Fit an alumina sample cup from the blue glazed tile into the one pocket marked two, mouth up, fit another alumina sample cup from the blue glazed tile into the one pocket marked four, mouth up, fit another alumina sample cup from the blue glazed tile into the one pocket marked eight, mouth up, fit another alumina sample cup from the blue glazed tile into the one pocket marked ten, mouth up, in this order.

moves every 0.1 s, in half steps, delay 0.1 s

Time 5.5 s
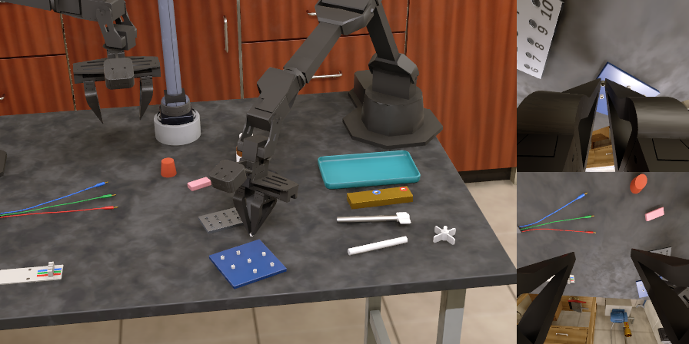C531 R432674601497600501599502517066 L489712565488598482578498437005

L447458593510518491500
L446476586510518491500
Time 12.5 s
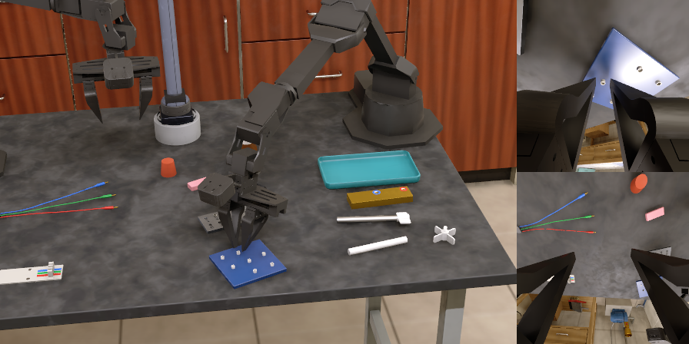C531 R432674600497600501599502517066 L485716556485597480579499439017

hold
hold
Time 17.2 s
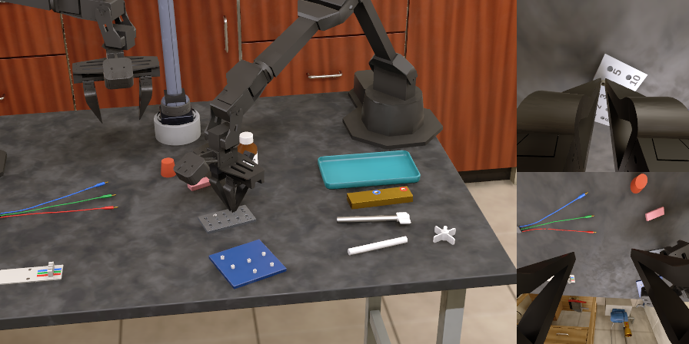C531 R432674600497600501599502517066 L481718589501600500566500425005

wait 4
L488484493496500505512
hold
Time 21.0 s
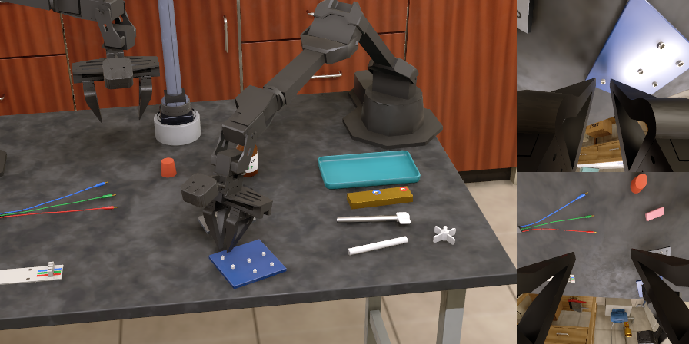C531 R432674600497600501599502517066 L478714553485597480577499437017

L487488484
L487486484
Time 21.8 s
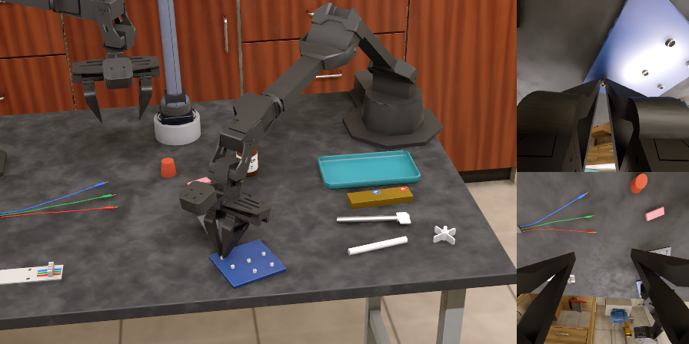C531 R432674600497600501599502517066 L477717552485597480577499437006

hold
hold
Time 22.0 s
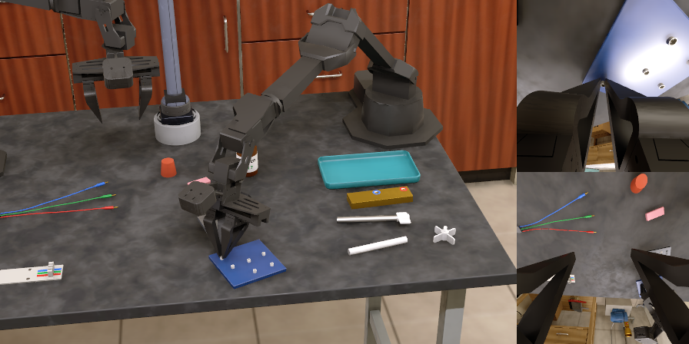C531 R432674600497600501599502517066 L477717552485597480577499437005

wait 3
L491458496494500504500
L490440505494502504500
L495426519497504503500
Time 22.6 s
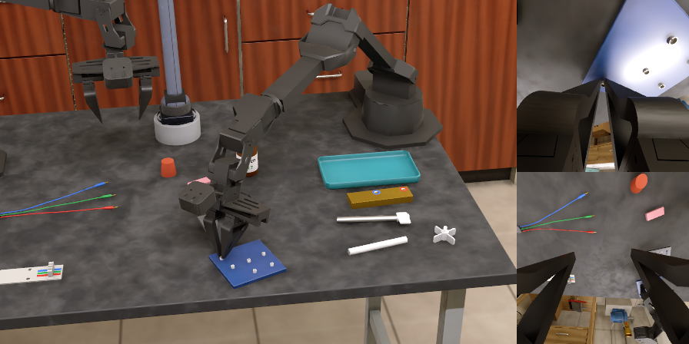C531 R432674600498600501599502517066 L477717552485597480577499437005

L496416537500508500500
L502416561503510497500
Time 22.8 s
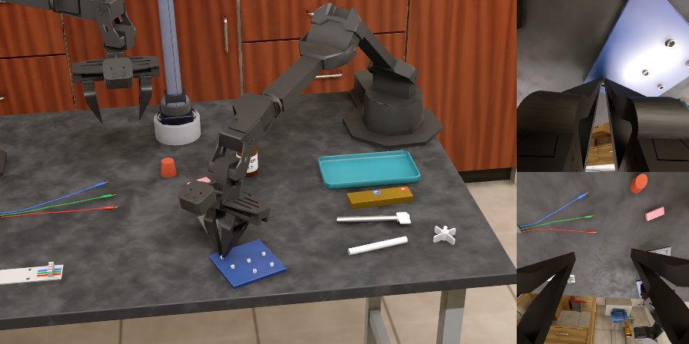C531 R432674600498600501599502517066 L478716553485597481577499436005

L507426582507512494500
L510440598507512492500
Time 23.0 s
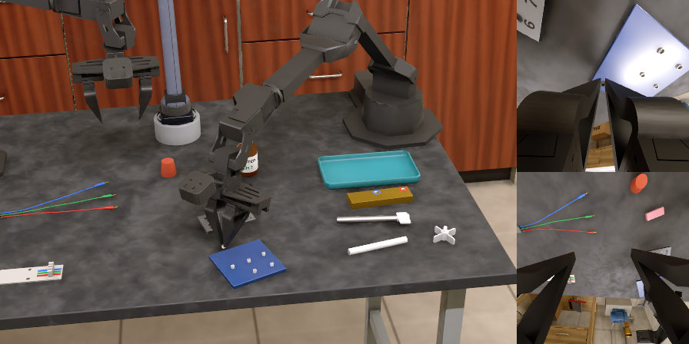C531 R432674600498600501599502517066 L478713557487598483576499435005

L509452604507512492500
L506464601509512493500
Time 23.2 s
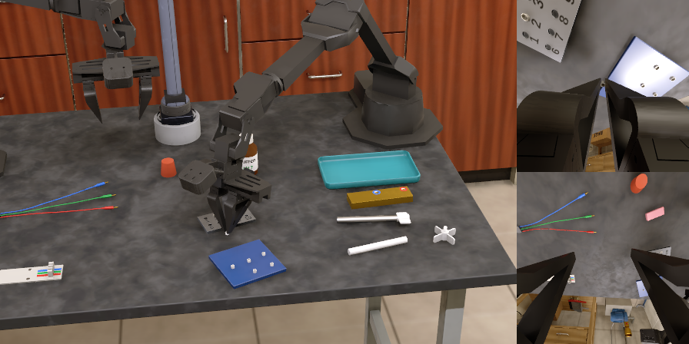C531 R432674600498600501599502517066 L480711564490599488574499433005

L502476589509512493500
L498494572510510491500
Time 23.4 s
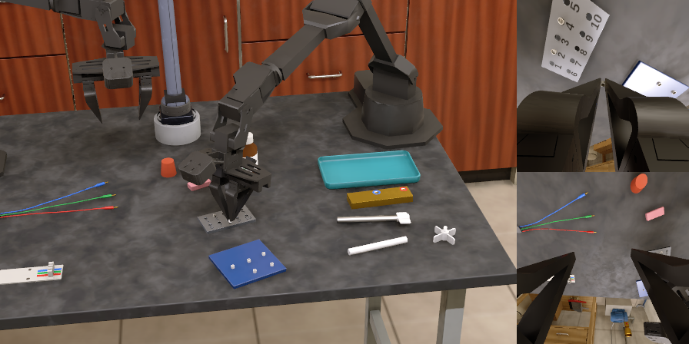C531 R432674600498600501599502517066 L481710573493599492572499430005

L493506553509510493500
L486502531506506496500
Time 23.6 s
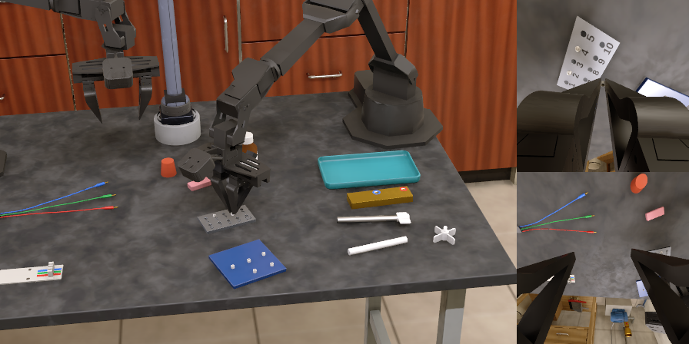C531 R432674600498600501599502517066 L482712579496600496570500428005

L482496513
L484496502
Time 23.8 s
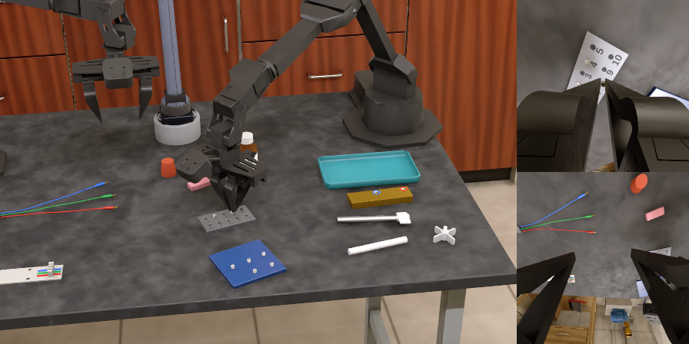C531 R432674600498600501599502517066 L481713583498600499568500427005

L483490494
L484484492496500505500
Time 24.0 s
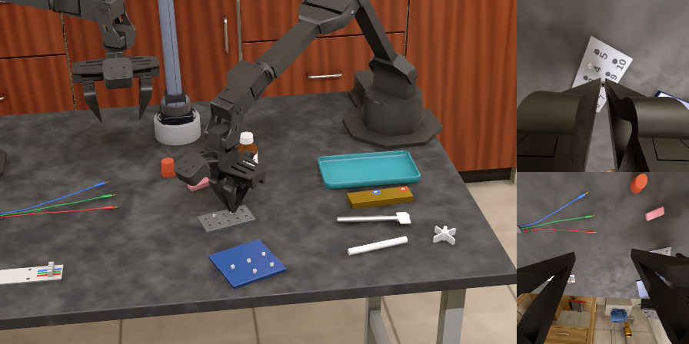C531 R432674600498600501599502517066 L481714584500600501568500426005

hold
hold
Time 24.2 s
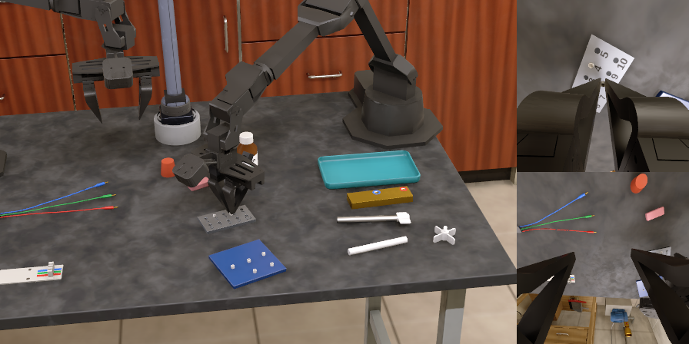C531 R432674600498600501599502517066 L480715584500600501568500426005

L488482493
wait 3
L489486489
L488490487
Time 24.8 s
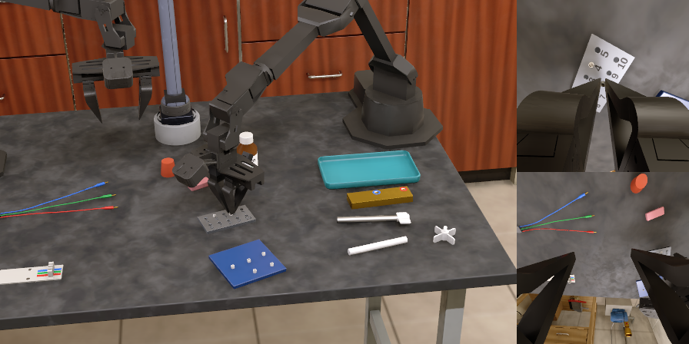C531 R432674600498600501599502517066 L480715583500600501568501426005

L487492484
L487492484
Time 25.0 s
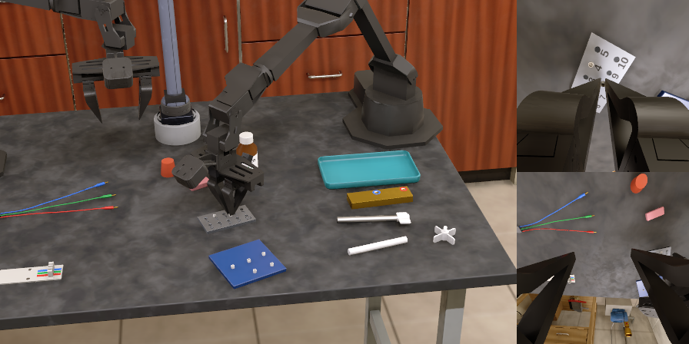C531 R432674600498600501599502517066 L480716583500600501568501426005

L487490484
L487490484
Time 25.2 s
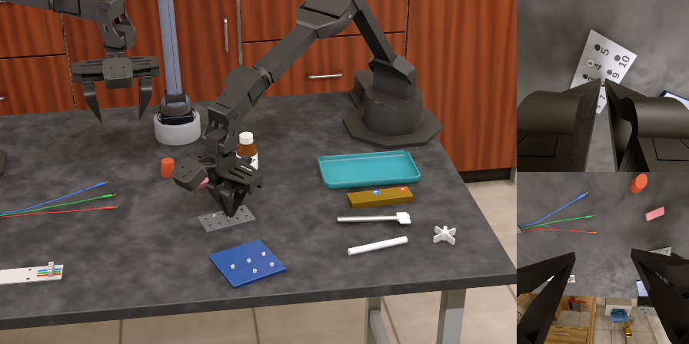C531 R432674600498600501599502517066 L480716583500600501568501426005

hold
L488488487
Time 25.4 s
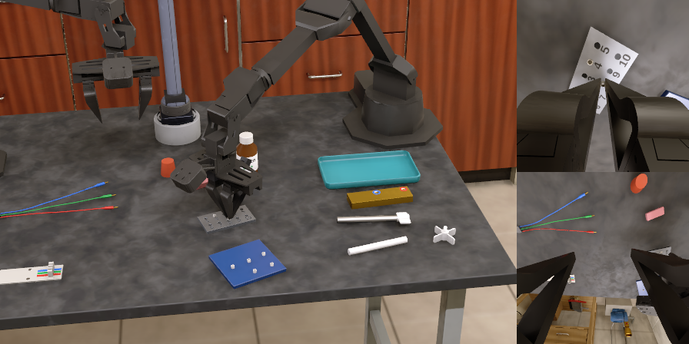C531 R432674600498600501599502517066 L479717583500600501568501426005

hold
L490484488
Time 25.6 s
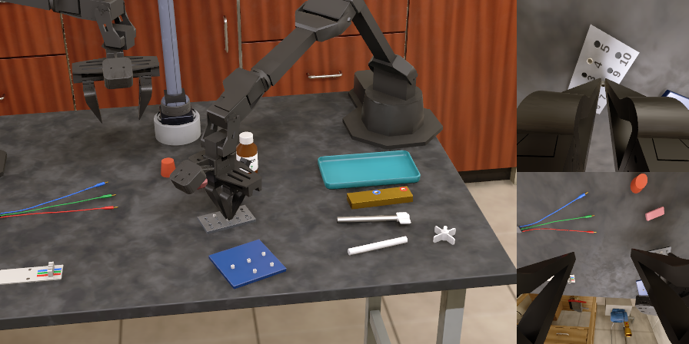C531 R432674600498600501599502517066 L479717582500600501568501426005

hold
hold
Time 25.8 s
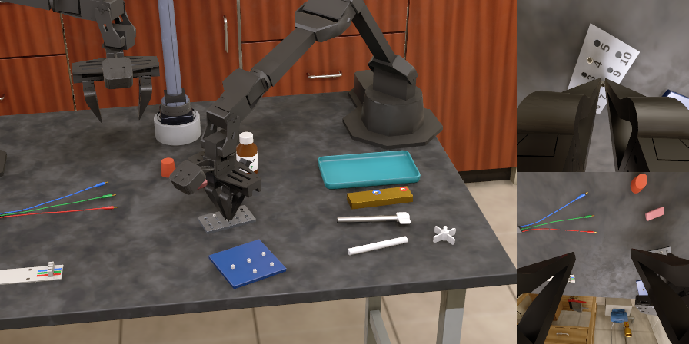C531 R432674600498600501599502517066 L479717582500600501568501426005

hold
hold
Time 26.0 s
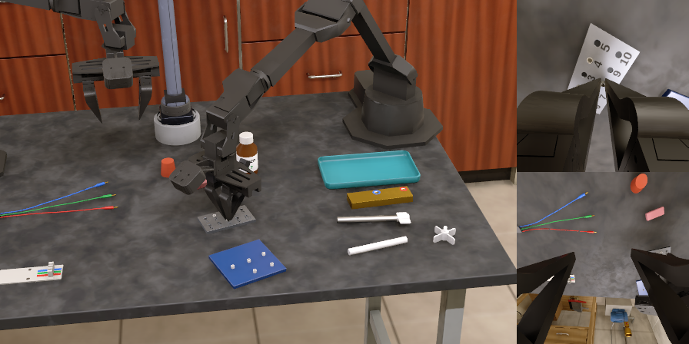C531 R432674600498600501599502517066 L479717582500600500568501426005

hold
L491484490496500505512
hold
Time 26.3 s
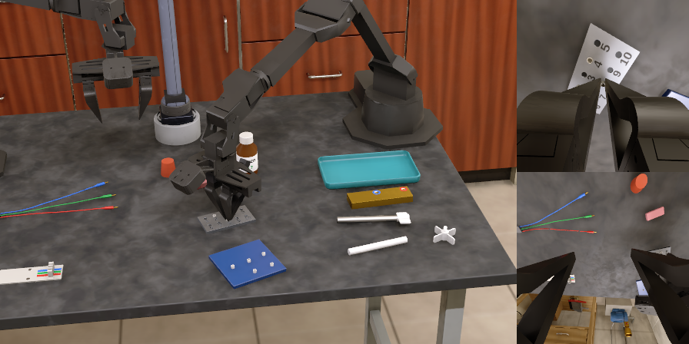C531 R432674600498600501599502517066 L479717582500600500568501426005

hold
L493482491
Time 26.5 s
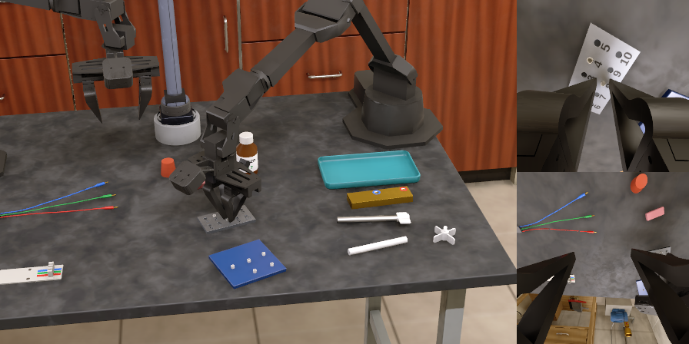C531 R432674600498600501599502517066 L479718582500600500568501426017

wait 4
L493460485493500506500
L495440479491498507500
L505428470488494510500
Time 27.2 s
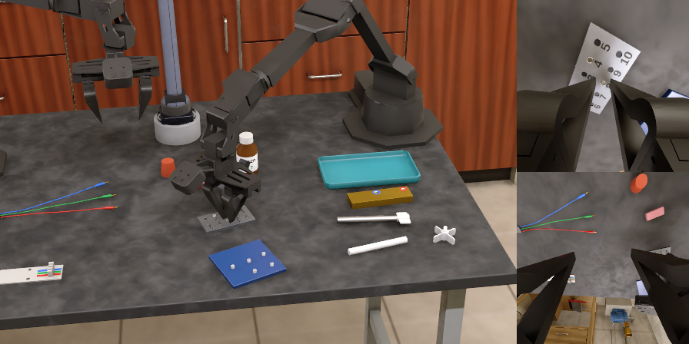C531 R432674600498600501599502517066 L479718582499600500568501426017

L518422458484490513500
L534418438481486516500
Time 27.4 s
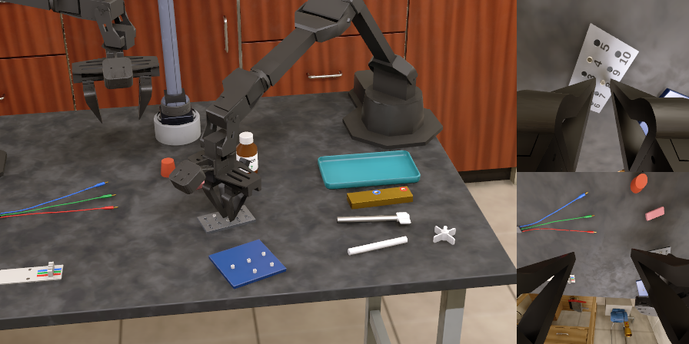C531 R432674600498600501599502517066 L479716582500600500568501427017

L550426425479482516500
L559440413478480517500
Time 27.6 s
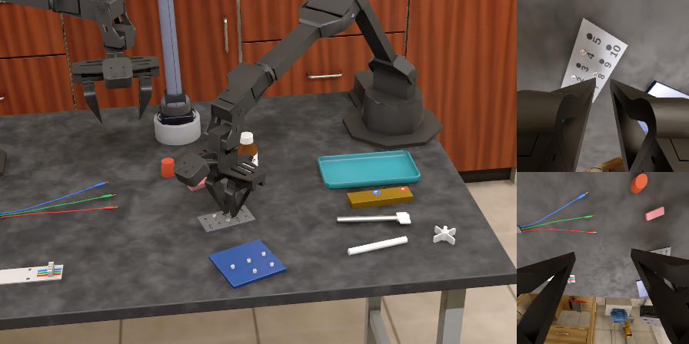C531 R432674600498600501599502517066 L481712578497600497570500428017

L561452408478480517500
L558474411479480516500
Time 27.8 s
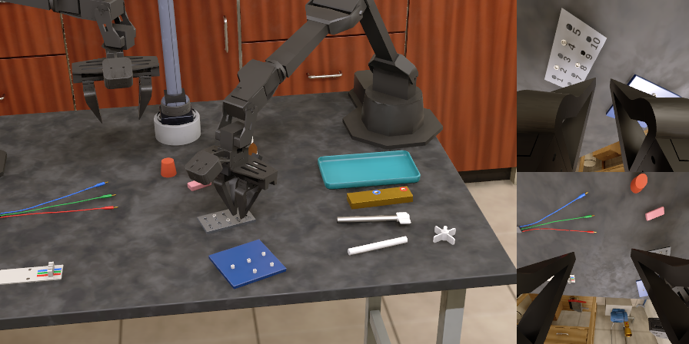C531 R432674600498600501599502517066 L485710573494600493574500432017

L550494421482482514500
L536502434482484513500
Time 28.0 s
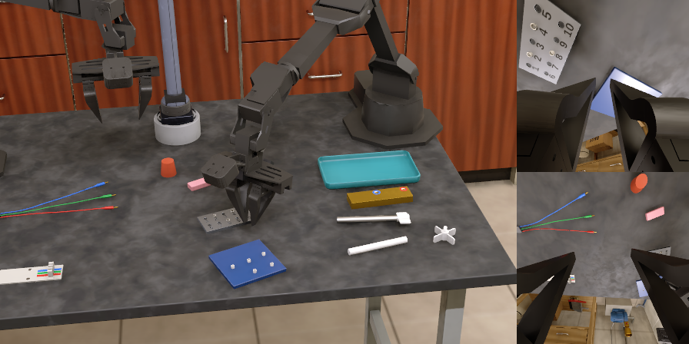C531 R432674600498600501599502517066 L490710566491599488577499437017

L524506447485486511500
L511504459488490510500
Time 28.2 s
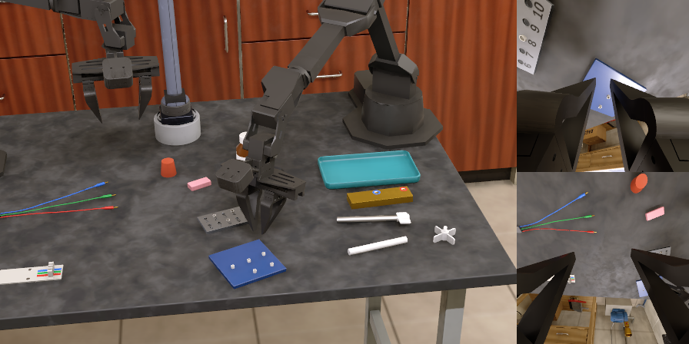C531 R432674600498600501599502517066 L494711560489598483580499440017

L504496467488492508500
L499490476
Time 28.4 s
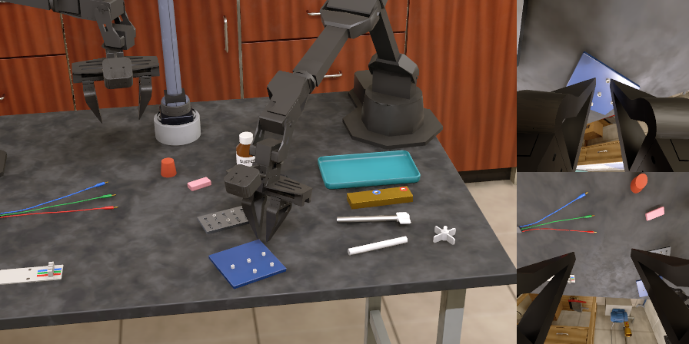C531 R432674600498600501599502517066 L495712557487597480582499443017

L498490484494498504500
hold
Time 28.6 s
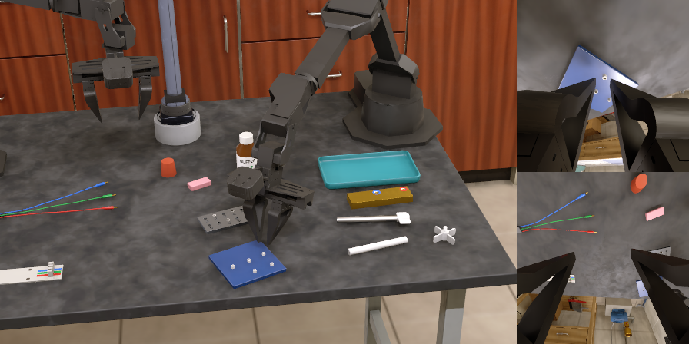C531 R432674600498600501599502517066 L495712555486596478583499444017

hold
hold
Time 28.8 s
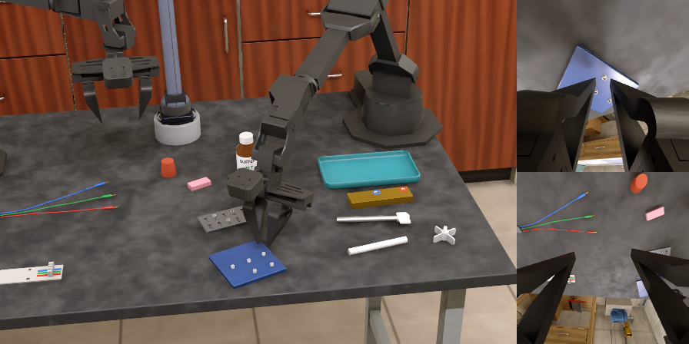C531 R432674600498600501599502517066 L495713555486596478583499444017

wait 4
L501490487
L501496485
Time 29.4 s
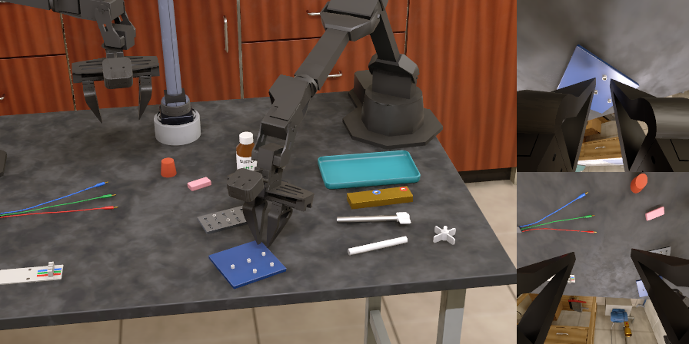C531 R432674600498600501599502517066 L495713555486596478583499444017

L499500485
L499500485
